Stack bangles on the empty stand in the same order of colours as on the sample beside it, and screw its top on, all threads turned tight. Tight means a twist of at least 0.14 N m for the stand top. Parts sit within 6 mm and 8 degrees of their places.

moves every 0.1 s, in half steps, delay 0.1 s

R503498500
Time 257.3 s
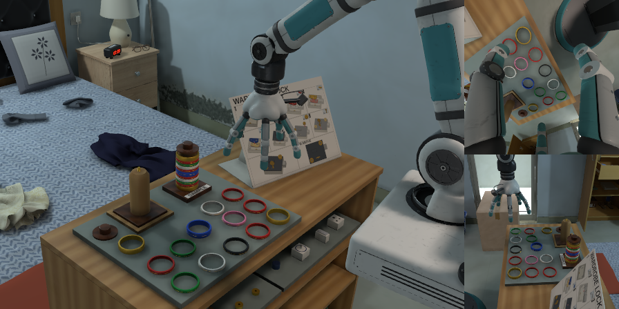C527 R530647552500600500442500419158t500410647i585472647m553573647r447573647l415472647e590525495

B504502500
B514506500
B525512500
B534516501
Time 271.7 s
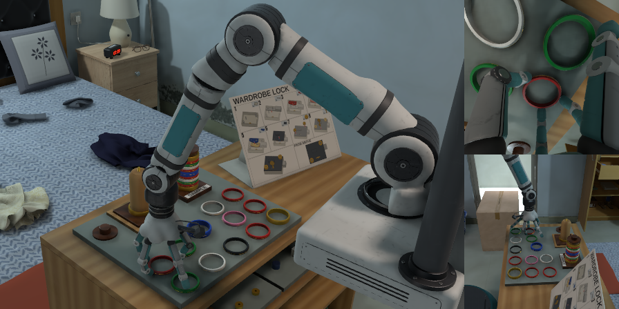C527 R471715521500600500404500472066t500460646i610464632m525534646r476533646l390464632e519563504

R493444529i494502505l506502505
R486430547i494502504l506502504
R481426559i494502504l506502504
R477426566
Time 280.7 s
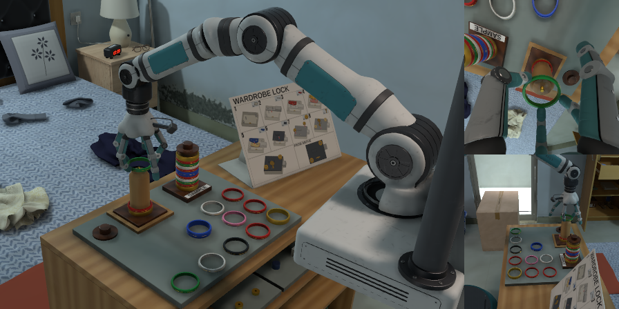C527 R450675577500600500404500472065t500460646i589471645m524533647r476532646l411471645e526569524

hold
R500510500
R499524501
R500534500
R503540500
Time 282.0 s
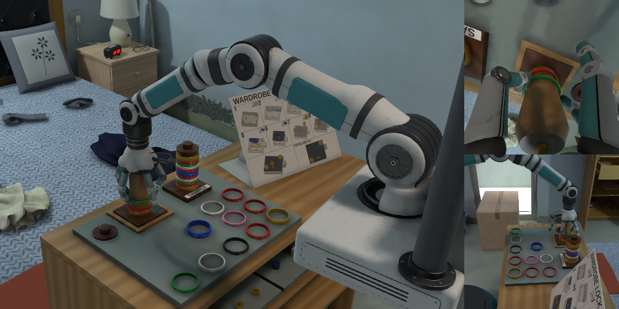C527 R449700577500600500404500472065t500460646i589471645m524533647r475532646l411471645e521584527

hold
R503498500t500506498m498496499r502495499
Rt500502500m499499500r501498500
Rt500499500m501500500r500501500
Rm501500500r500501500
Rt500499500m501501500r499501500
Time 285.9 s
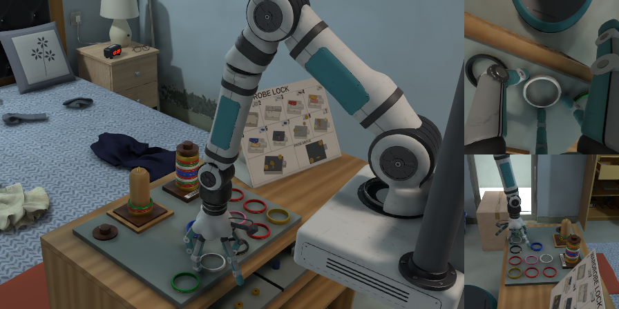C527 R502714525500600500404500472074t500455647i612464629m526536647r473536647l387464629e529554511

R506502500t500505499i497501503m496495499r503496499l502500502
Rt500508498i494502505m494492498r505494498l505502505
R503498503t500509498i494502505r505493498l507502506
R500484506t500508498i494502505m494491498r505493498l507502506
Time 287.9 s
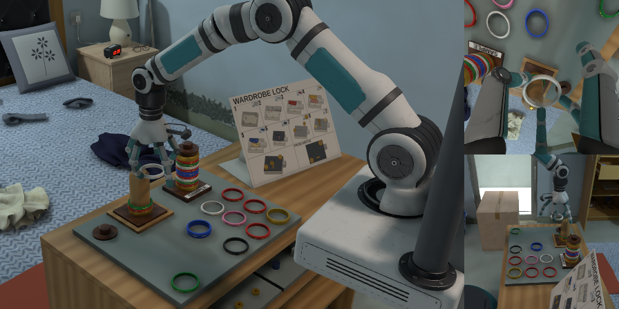C527 R458673569501600500404500471065t500460646i589471645m524534647r476532646l409470644e531557518

R461500543
R477510525
R492512512
R499508504
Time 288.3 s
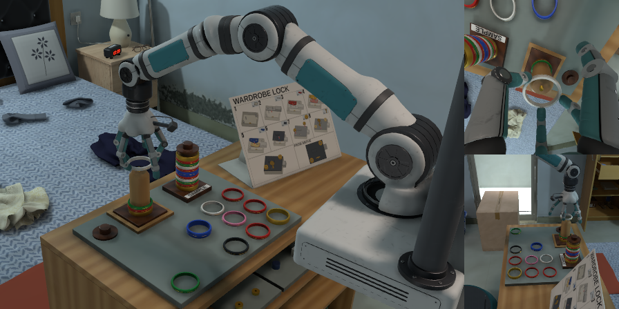C527 R450674577501600500404500472065t500460646i589471645m524534647r476532646l411471645e526568523

hold
hold
hold
R500510500
R500524500
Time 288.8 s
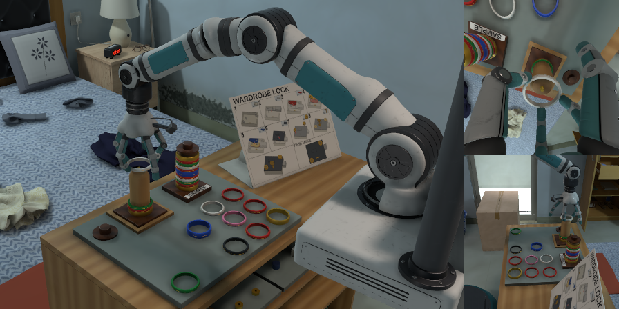C527 R450675577500600500404500472065t500460646i589471645m524534647r476532646l411471645e526569524

R500534500
R503540500
R503548500
R503558500
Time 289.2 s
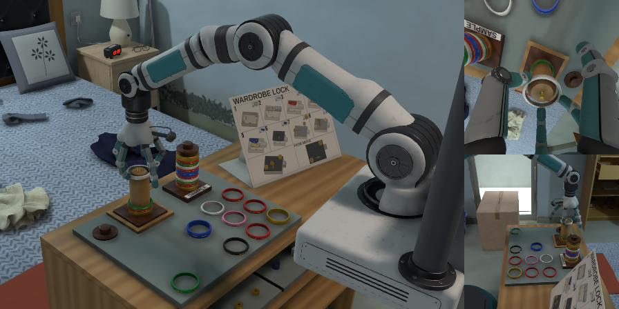C527 R449682577500600500404500472065t500460646i589471645m524534647r476532646l411471645e524573525

R503564500
R503564500
R503552500
R503534500
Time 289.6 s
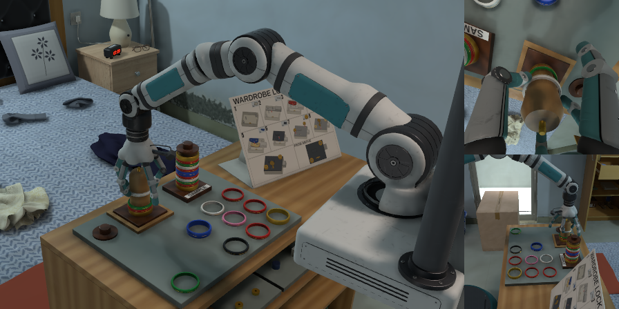C527 R449696577500600500404500472065t500460646i589471645m524534647r476532646l411471645e522582526

R503514500
hold
hold
R503498500t500506498m496495498r504496499
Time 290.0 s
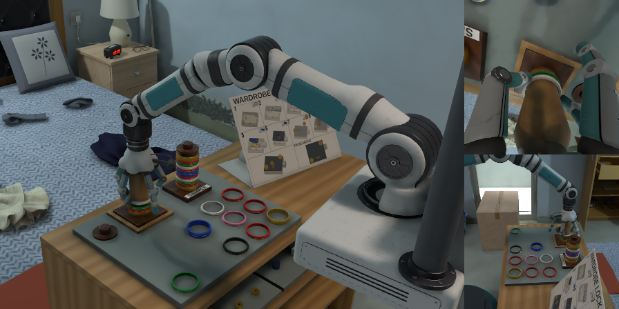C527 R449701577500600500404500472065t500460646i589471645m524534647r476532646l411471645e521585527

R503500500t500502500m499498500r501499500
Rt500499500m500501500r500501500
hold
Rt500499500m500501500r499501500
R501492501m501501500
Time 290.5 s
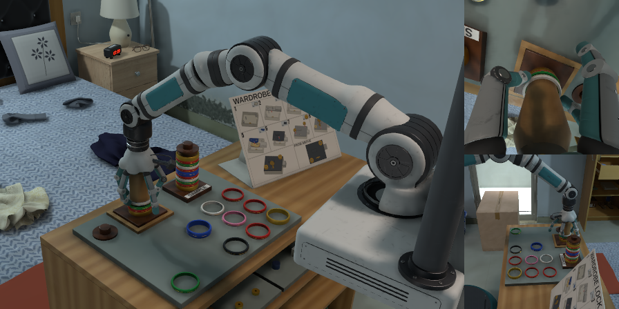C527 R449701577500600500404500472069t500458647i589471645m525535647r475534647l411471645e521585527

R503476500t500497500i503499499m502502500r498503500l497499499
R503456500t500494500i510497495m504505500r497505500l490497495
R503430500t500490500i513496493m505507500r495508500l485495491
R506408500t500491500i513496492m505507500r495508500l487496492
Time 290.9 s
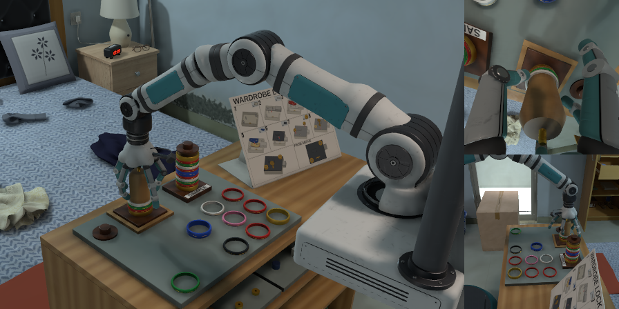C527 R449695577500600500404500472077t500454647i594469642m528538647r473537647l404469642e522582526

R521400495500498500500i512496491l488496491
R544408491500496500500t500497500i510497492l491497493
R572434487500496500500i508498494
R593462482499496499500
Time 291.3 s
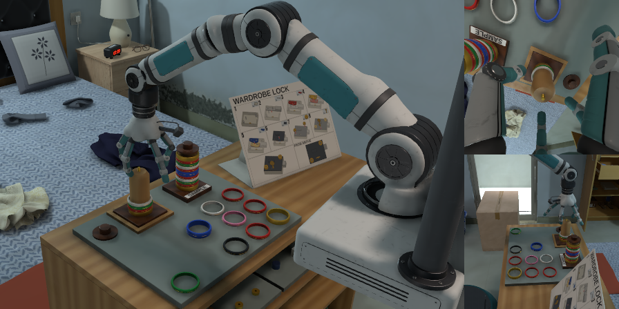C527 R455674576499600501405500470092t500446647i608465632m532544647r468543647l390464632e528566523

R604486479499494499500i503499498l498499498
R605502481
R605518481500496500500l499500499
R604526479499494499500
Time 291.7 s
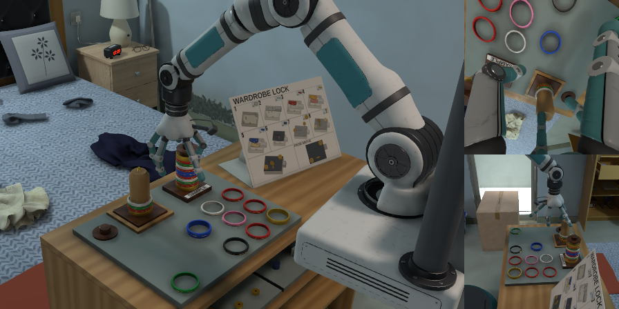C527 R478673571499600500406500467092t500446647i612464630m532544647r468544647l388463630e540549520

R603534481499494499500
R600540481
R597544481501496499500
R594548481501494499500
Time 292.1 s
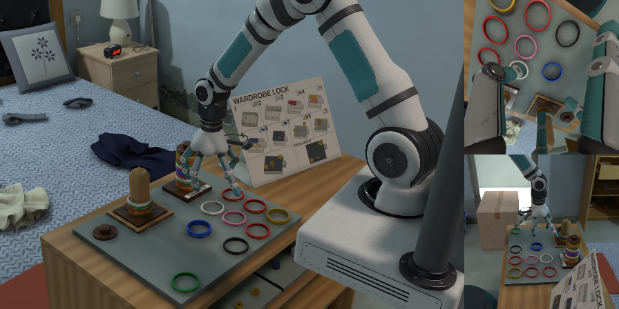C527 R500681567500600500407500463092t500446647i612464630m532544647r468544647l388463629e548543519

R591554481500494500500
R590558483499496499500
R586562484499496499500
R577564484500496500500
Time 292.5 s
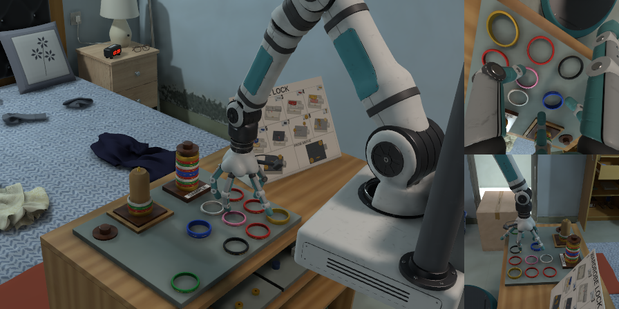C527 R520694563500600500409500459092t500446647i612464630m532544647r468544647l388463629e552542523

R563560488500496500500
R548552490
R528538493501498499500
R514524497
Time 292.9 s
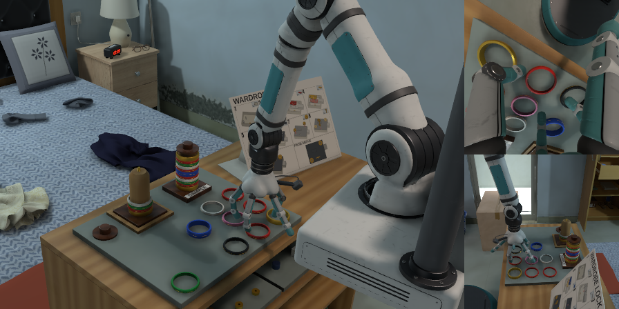C527 R533707560500600499410500457092t500446647i612464630m532544647r468544647l388463629e553548531

R504510498
hold
hold
R503498500
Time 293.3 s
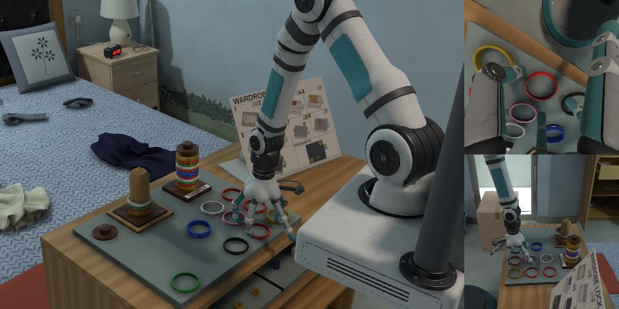C527 R533709560500600500410500457092t500446647i612464630m532544647r468544647l388463629e553550533

R503502500t500502500m499498500r501499500
R501516501t500505500m497495500r503496500
R500528503t500509500m495493500r505493500
R500526503t500510500m493491500r506491500
R501516501t500511500m493491500r507490500
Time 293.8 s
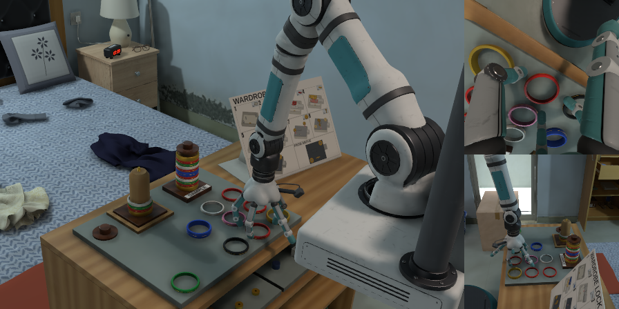C527 R533713561500600500410500457083t500451647i612464630m529540647r471540647l388463629e551553535

R503508500t500503499m498497499r502498499
Rt500506498i499500501m496494498r504496498l503501503
R503500500t500509497i495501504m494492497r505494498l506502505
R503496500i493502506m494491498l506502505
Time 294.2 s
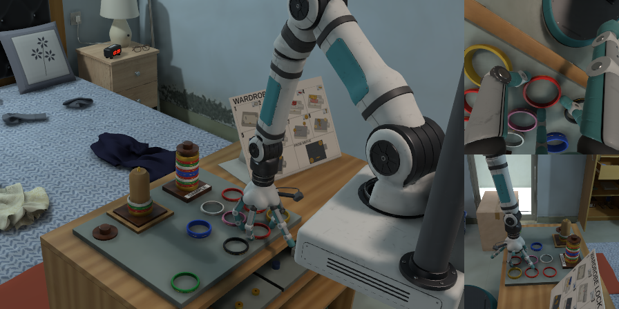C527 R533715561500600500410500457069t500459646i612464630m525535646r475534646l388464630e551555536

R497482500i493502505r504494499l506502505
R487466502i494502505m495493498l506502505
R468450505i494502505l506502505
R445440509i494502504l506502504
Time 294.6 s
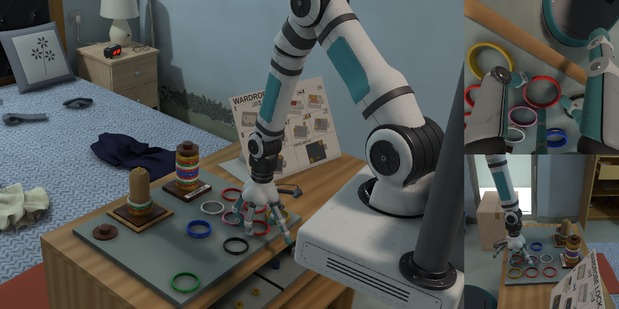C527 R532711561500600500410500457066t500460646i604466637m524533646r476533646l395466636e551552534

R430438514i497501502l505502503
R424440514i498501501l504501502
R420442516i497501502l505502503
R417444516l506502503
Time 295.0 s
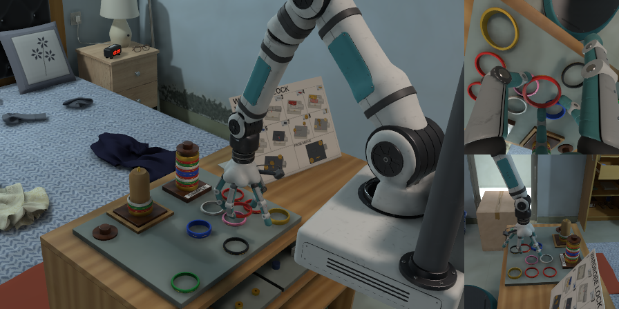C527 R517698564500600500410501457066t500460646i599468640m524533646r476533646l402468641e550546526

R417448516i496501502
R417452516i498501501r503494498l504501502
R414454516l504501502
R414454516i498501501m496494498
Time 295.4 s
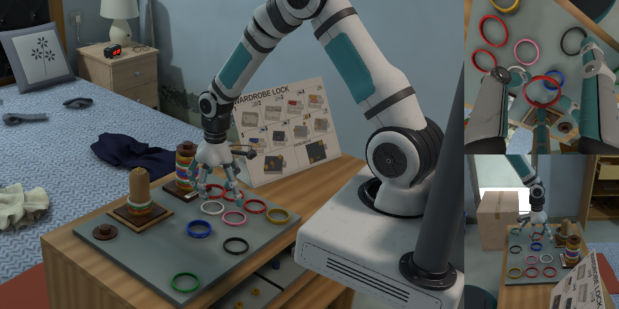C527 R498687568501600500410501457066t500460646i594469643m524533646r476533646l408470644e545546522

R413456517
R413458517
R410462517i498501501
R410466517
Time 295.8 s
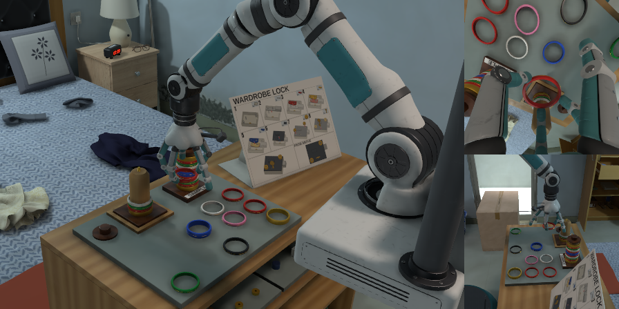C527 R478677571501600500410501456066t500460646i593470644m524533646r475533646l411471645e539550521

R411472516
R416480517i498501501
R428494515
R445506512
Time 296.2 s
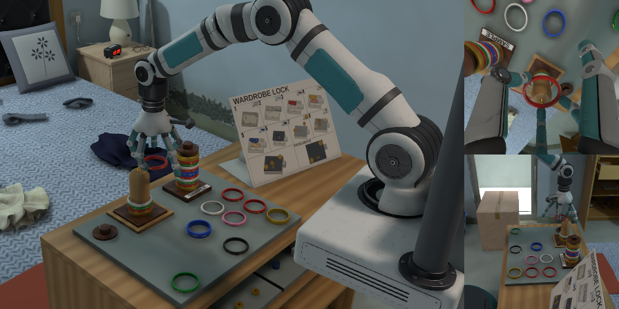C527 R458671575501600500410501457066t500460646i591471644m524533646r475533646l411471645e531560522

R469514507
R490516502
R500510500
hold
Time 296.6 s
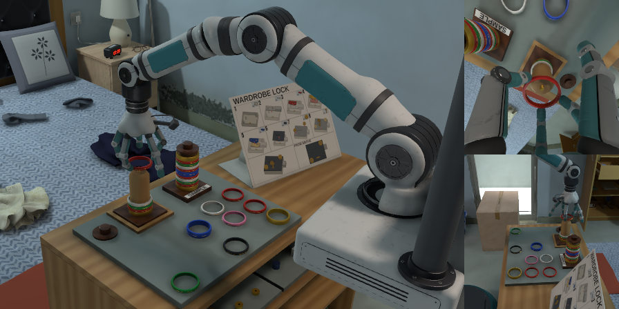C527 R450674577501600500410501457066t500460646i590471645m524533646r475533646l411471645e526569523

hold
hold
R501510501
R501524501
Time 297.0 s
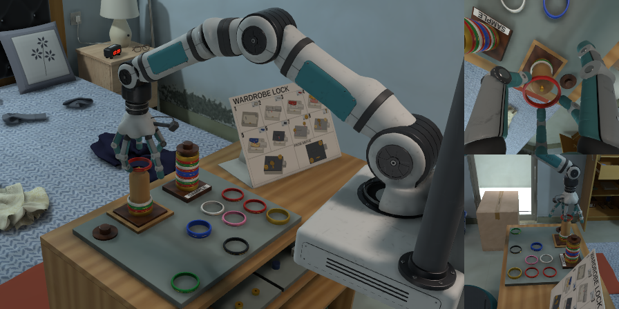C527 R450675577500600500410500457066t500460646i590471645m524533646r475533646l411471645e526569523

R501534501
R503538500
R504546498
R503554500
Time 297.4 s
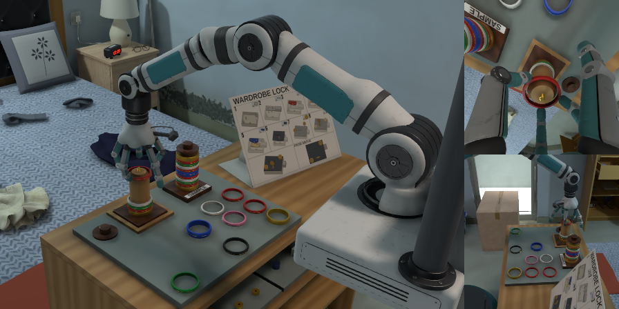C527 R449683577500600500410500457066t500460646i590471645m524533646r475533646l411471645e524573525

R503560500
R503562500
R503550500
R503532500
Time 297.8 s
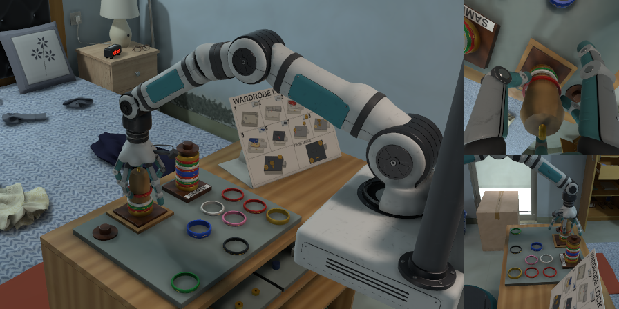C527 R449697577501600500410501457066t500460646i590471645m524533646r475533646l411471645e522581526

R503514500
Ri499500500m497493499
hold
hold
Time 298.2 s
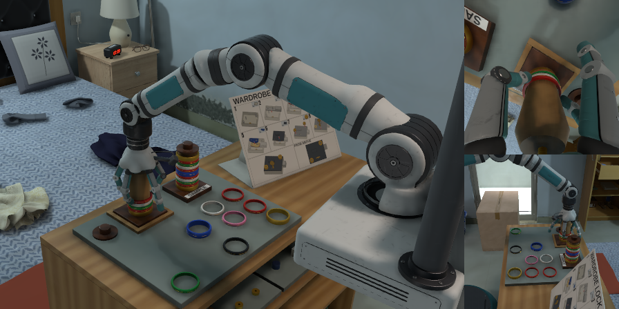C527 R449700577500600500410500457066t500460646i589471645m524533646r475533646l411471645e521584527

Rt500504499m498497499r502497499
R503500500t500501500m500500499r499500500
Rt500499500m500501500
Rm500501500r499501500
Rt500499500m501501500
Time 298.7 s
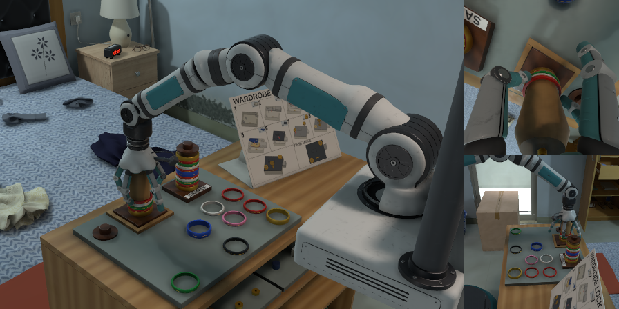C527 R449700577500600500410500457068t500458646i589471645m525534647r475533646l411471645e521584527

R503492500t500499500r499501500
R503478500t500495500i502499499m503504500r497504500l498500499
R503462500t500492500i511496494m505507500r496507500l488496493
R503438500t500490500i513496492m506508500r495509500l485495491
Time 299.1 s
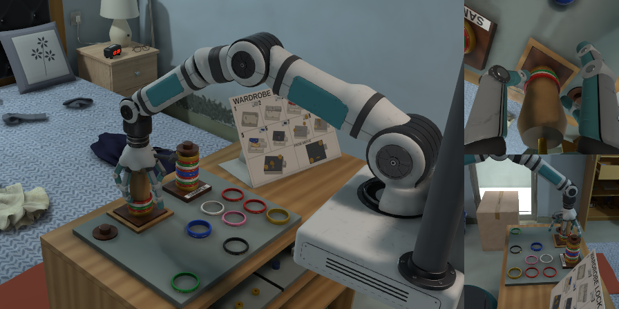C527 R449697577500600500410500457075t500455646i590471645m527537647r473536646l410471645e521583527

R503416500i513496492l485495490
R510404495500502500500i512496491l488496491
R525408491t500498500i509497493l491497493
R550430481500504500500i508497494l494498495
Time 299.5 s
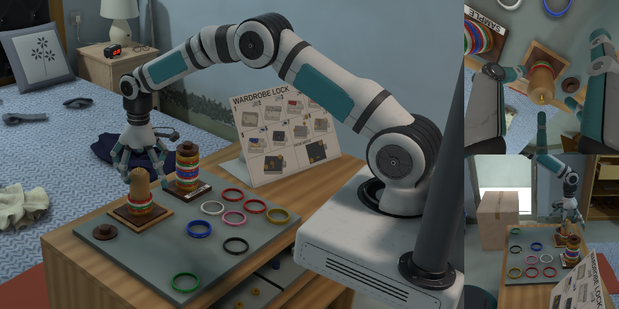C527 R451679576500600500410500457091t500446646i606466635m531543647r469543646l392465634e525572524

R574462470l497499497
R585500467500504500500
R585530467499506499500i501500499
R580550470499506499500
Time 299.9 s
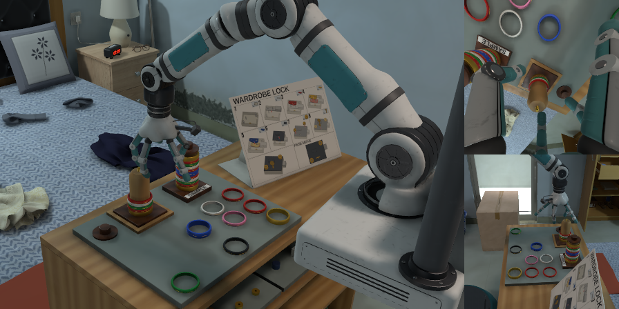C527 R467674570500600501408500460092t500446646i612463630m532543647r469544646l388464630e534555520

R573560472500504500500
R567568472500504500500
R563572474500504500500l499500500
R559576478500504500500
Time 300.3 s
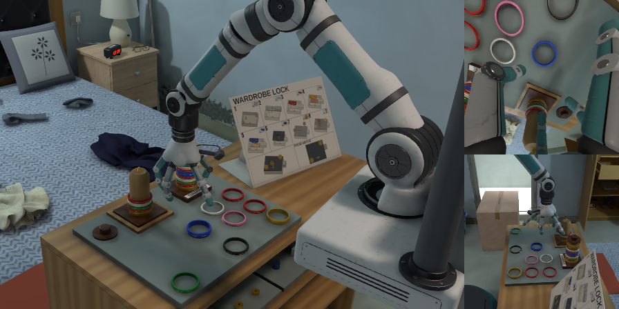C527 R482689563500600500407500463092t500446646i613464629m532543647r469544646l388464629e537551520

R550574481500504500500
R538566486500504500500
R526554489
R517536494
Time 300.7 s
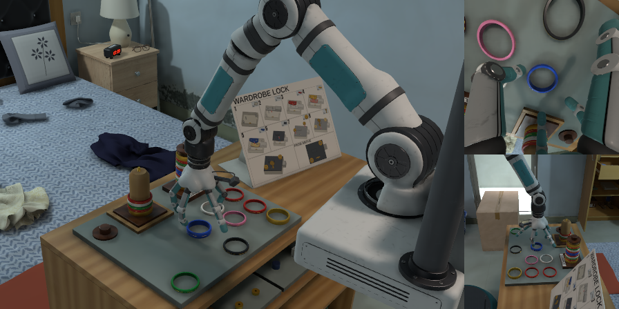C527 R491704560500600500406500466092t500446646i613464629m532543647r469544646l387463629e535556523

R507522498
R503510500
hold
hold
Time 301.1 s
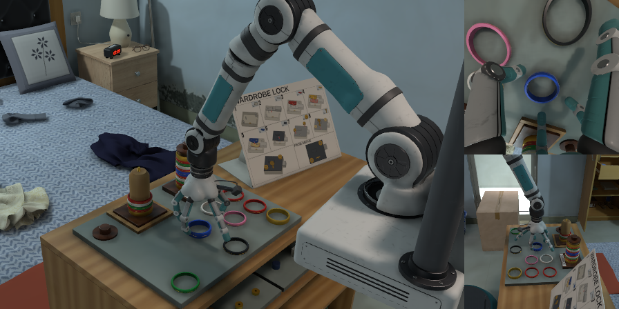C527 R493709559500600500406500466092t500446646i613464629m532543647r469544646l387464629e534559525

R503498500
R503502500t500502500m499499500r501499500
R501514501t500505500m497496500r503496500
R500528503t500508500m495493500r505493500
R501528501t500510500m494491500r506491500
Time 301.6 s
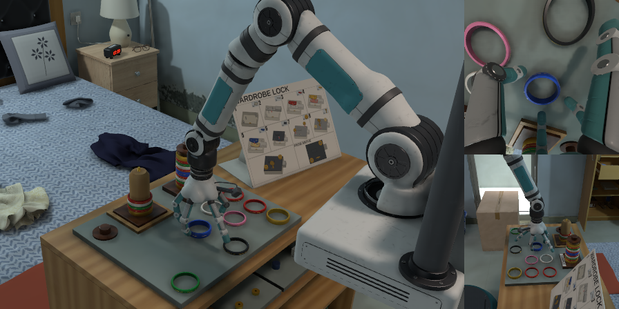C527 R492711559500600500406500466087t500449646i613463629m530541647r470542646l387464629e533560526

R503516500t500511500m493491500r507491500
R503506500t500502500m499498500r501499500
Rt500505499i497501503m496495499r502497499l503501503
R503500500t500508498i494502505m494492498r504494499l506502505
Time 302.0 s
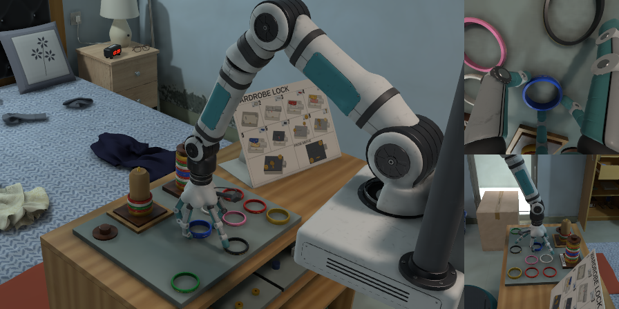C527 R492715559500600500406500466070t500458646i613464629m526535647r475535646l387464629e532564527

R503496500t500509498i494502505r505493499l506502505
R501480501i494502505r504494499l506502505
R497460503t500508498i494502505m495493498l506502505
R487434505i494502505r504495498l506502505
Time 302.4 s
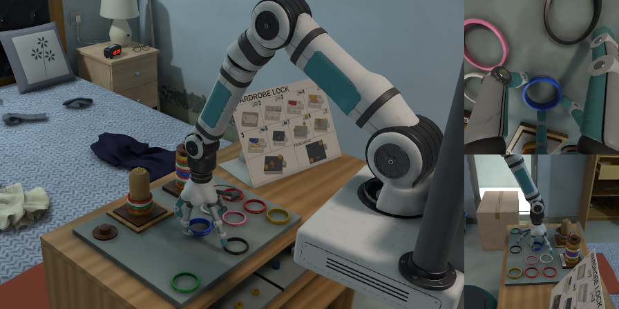C527 R492712560500600500406500466066t500460646i606466635m524534646r476533646l394466635e533562526

R476416511i494502504l506502504
R464408515i494502504l506502504
R455410519i493502504
R444414522i493502504l505501503
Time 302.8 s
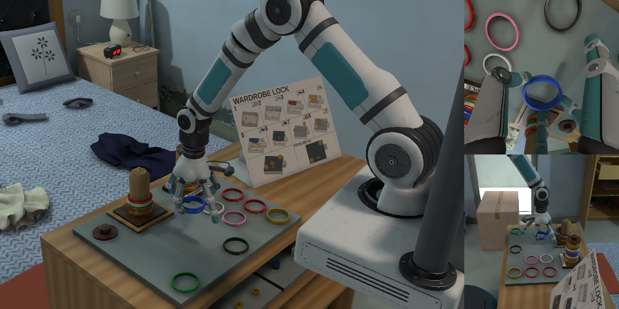C527 R486694562500600501406500466065t500460646i599468640m524534646r476532646l401468640e536554522

R437420526
R432430529i495502502
R425440531
R419454534i497501501l502501501
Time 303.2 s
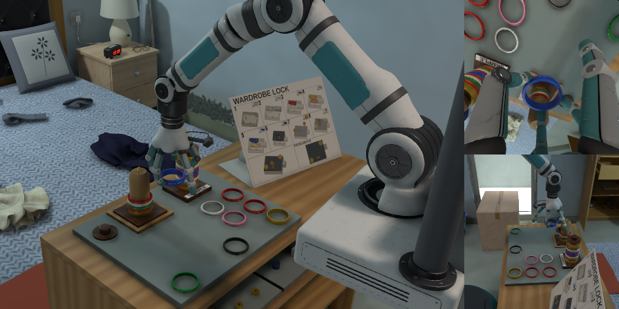C527 R471677568500600500406500466065t500460646i591470644m524534646r476532646l405469643e536552519

R418466536
R428486531
R443500523l502501501
R465510514
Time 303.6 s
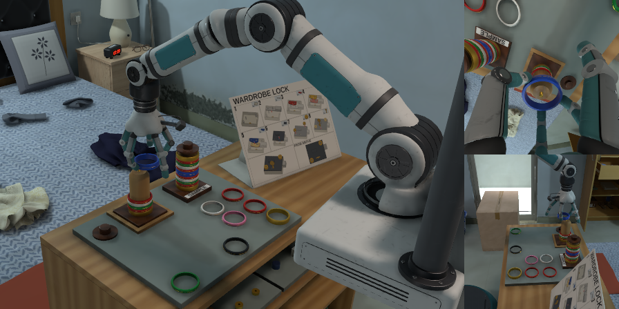C527 R453672575501600500406501466065t500460646i590471645m524534646r476532646l407470644e529562522

R485512508
R497508503
hold
hold
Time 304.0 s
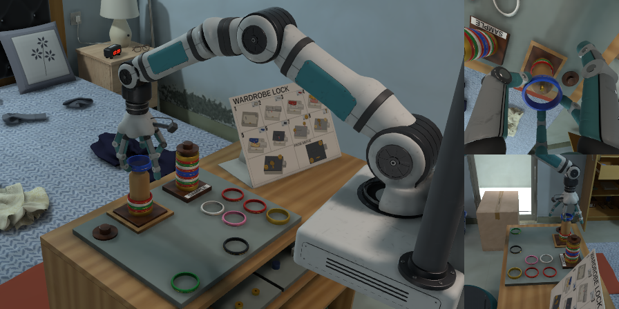C527 R450675577500600500406500466065t500460646i590471645m524534646r476532646l408470644e526569523

hold
R501514501
R500530503
R501542501
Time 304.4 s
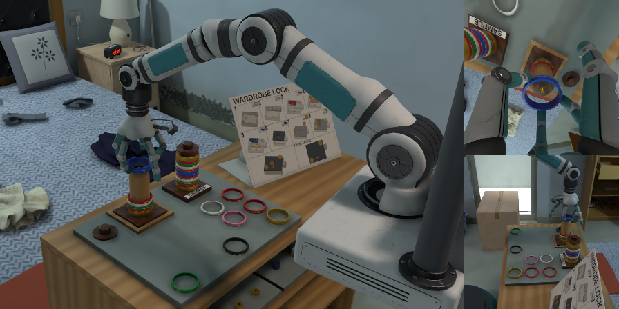C527 R450677577500600500406500466065t500460646i590471645m524534646r476532646l408470644e526569524

R503548500
R503560500
R503570500
R503560500
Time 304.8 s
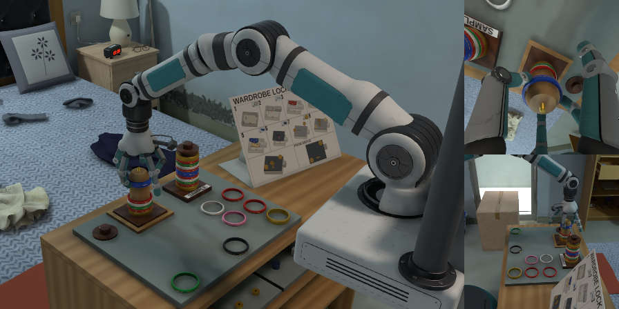C527 R449689577500600500406500466065t500460646i590471645m524534646r476532646l408470644e523576525

R503542500
R503520500
hold
hold
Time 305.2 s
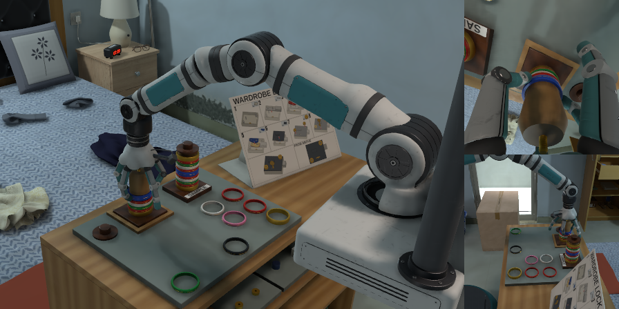C527 R449698577500600500406500466065t500460646i590471645m524534646r476532646l408470644e521582527

R503498500t500506499m497495499r504496499l501500500
Rt500502500m499498500r501499500
Rt500499500m500501500r499500500l499500500
Rr499500500l499500500
Rm500501500r499501500
R501494499t500499500m501501500
